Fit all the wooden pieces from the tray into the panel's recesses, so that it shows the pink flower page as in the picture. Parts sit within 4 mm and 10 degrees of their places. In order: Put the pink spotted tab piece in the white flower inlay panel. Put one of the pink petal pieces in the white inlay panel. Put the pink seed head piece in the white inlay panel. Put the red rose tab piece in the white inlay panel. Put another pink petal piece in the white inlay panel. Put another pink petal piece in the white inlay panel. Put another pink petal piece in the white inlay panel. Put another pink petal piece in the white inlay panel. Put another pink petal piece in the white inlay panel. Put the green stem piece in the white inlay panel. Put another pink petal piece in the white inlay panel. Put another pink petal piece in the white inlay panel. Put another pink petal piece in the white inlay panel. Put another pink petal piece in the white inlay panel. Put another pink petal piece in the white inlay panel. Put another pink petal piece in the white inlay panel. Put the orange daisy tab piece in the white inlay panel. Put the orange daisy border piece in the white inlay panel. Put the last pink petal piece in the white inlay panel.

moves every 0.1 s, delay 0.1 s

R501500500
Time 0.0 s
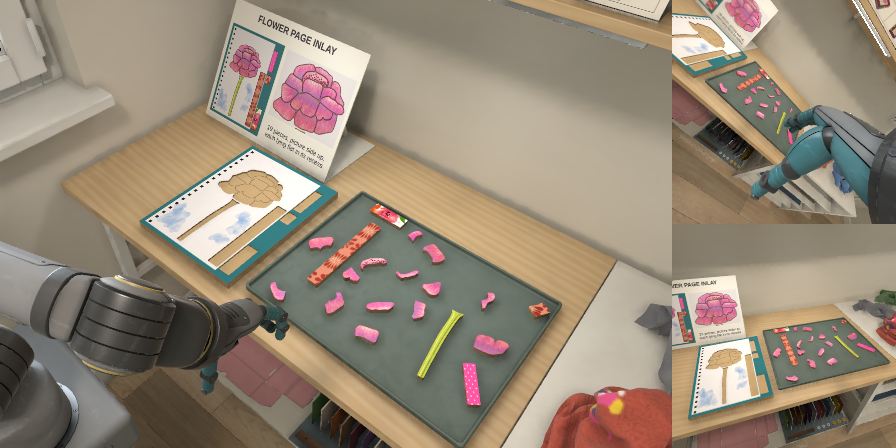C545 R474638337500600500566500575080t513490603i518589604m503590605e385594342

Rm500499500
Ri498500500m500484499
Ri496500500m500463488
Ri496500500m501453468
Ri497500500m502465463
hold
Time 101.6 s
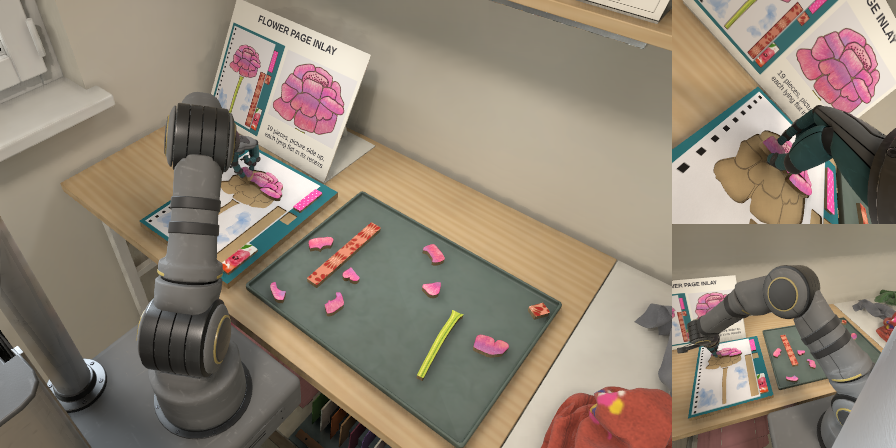C545 R450699493502600502564497577007t513525605i513554605m505536559e454613405

hold
hold
R501500500
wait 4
R501499499
hold
hold
R502500499500501500500
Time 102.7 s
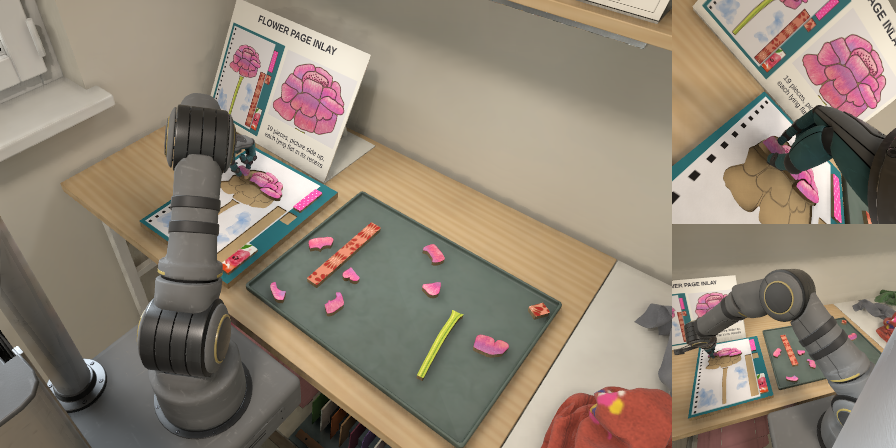C545 R448700495502600502563497578007t513525605i513554605m505536559e454615406

R502502500500502500500
R502504500
R501506500
R501505499
R502504499
R502504499
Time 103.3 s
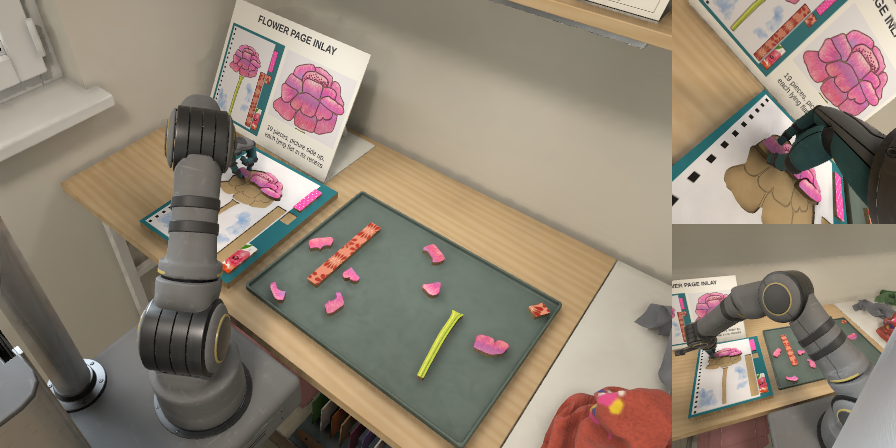C545 R449702495502600502564497577007t513525605i513554605m505536559e453616407

R501504499
hold
hold
R501501500
hold
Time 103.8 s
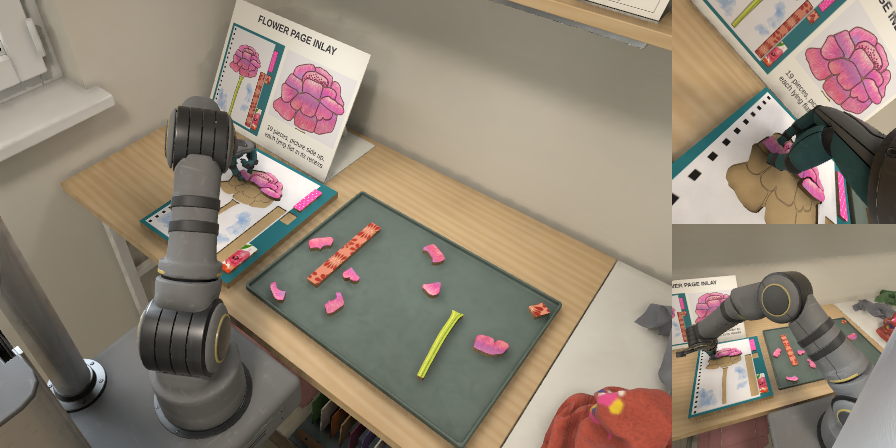C545 R449703495502600502564497577007t513525605i513554605m505536559e453616407

hold
hold
R501500500500499501500
R500500501
hold
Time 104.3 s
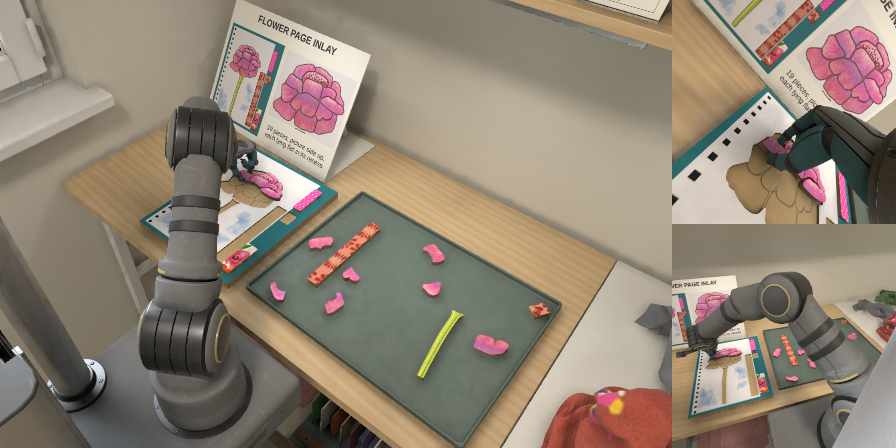C545 R449704495502600502564497577007t513525605i513554605m505536559e453616408

R500500501
Rt500501500i500499500
Rt500499500i500501500
Rt500498500i500502500
Rt500498500i500502500
Rt500497500i500503500
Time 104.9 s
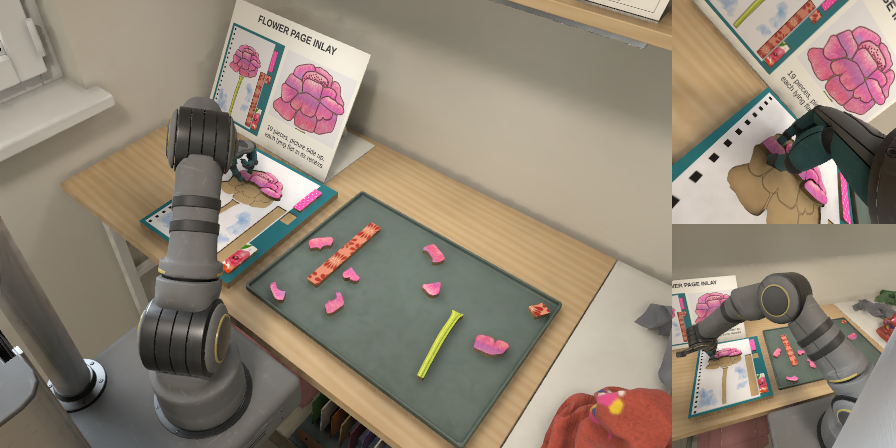C545 R449704495501600502563498577009t513524605i513555606m505536559e453617408

Ri500502500m500500501
Rm500500502
hold
R501495500i499500500m500500502
R502490499m500500502
R505487496500498500500
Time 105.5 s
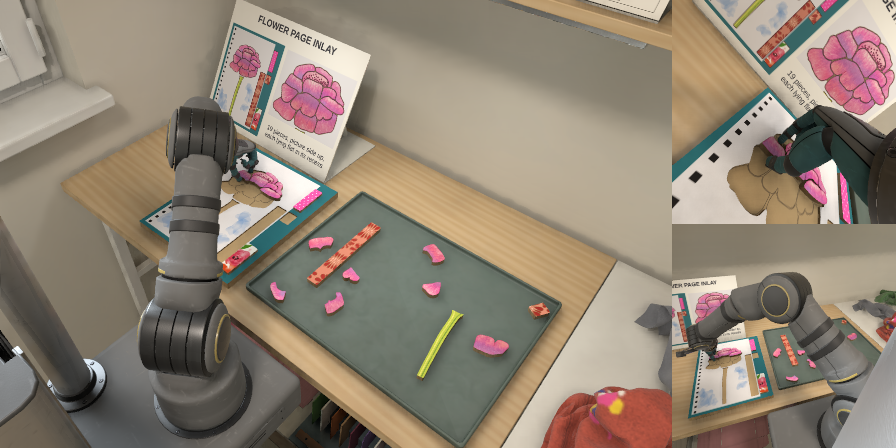C545 R449703495501600502563498577013t513521605i513558606m505536561e454616408

R509487491500496500500t500502500i500497500
R516488482500492500500t500505499i500495499m500501500
R524489473500488500500t500502500i500498500m500501501
R534491462500483500500
R542494454500480500500
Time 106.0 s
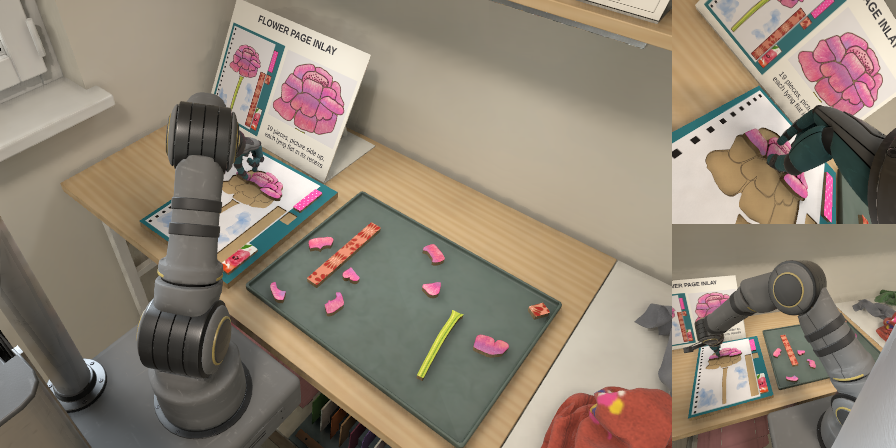C545 R454699490501600502556497583009t513524604i513555605m505537562e456611402

R549496446500476500500
R552498442499475500500
R547500445499477500500
R540501453499480500500
R534501461500483500500
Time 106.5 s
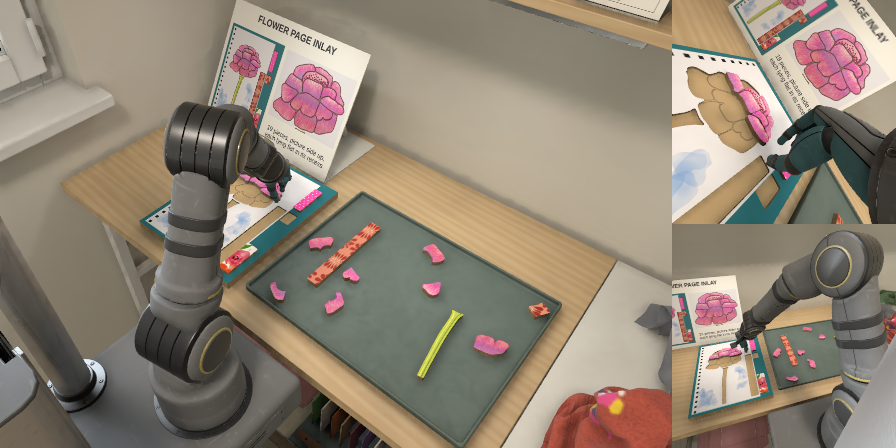C545 R472697470501600502529497596010t512523605i513555606m505537563e462601385

R532502465500484500500
R532501465500484501500e552508458
R533500465500484501500e558515451
R534498464500484501500e560523443
R539497459501481500500e567539428
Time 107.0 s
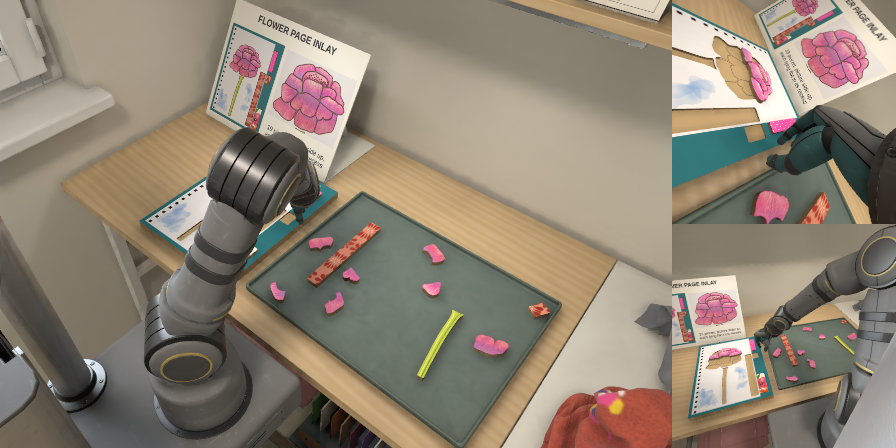C545 R484699456500600502507498600010t512523605i513555606m505537563e477601371

R547497451501477500500e568560413
R554496443502474500500e560577405
R558496439501472500500e543585410
R559498436501472500500e524580426
R558500436500471500500
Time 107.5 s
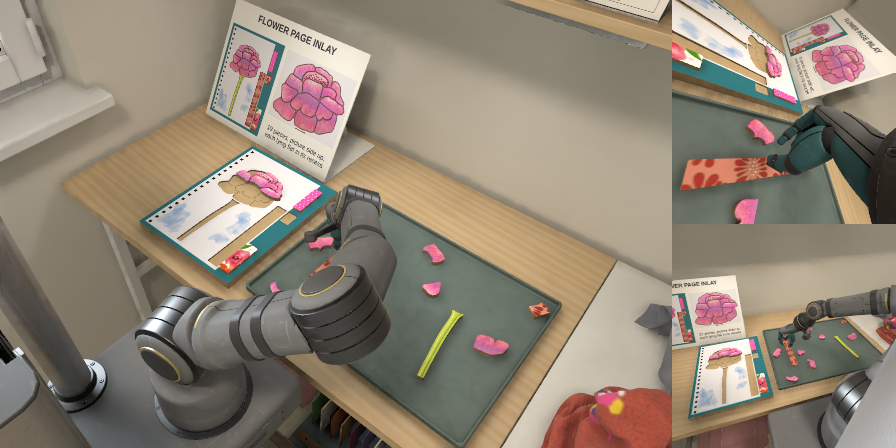C545 R502697437499600503476497597010t512523605i513555606m505537563e501622341

R558501435500471500500
R557501436499471501500
R557502435499471501500
R557502436499471501500e506526498
R554503438499472500500e508520505
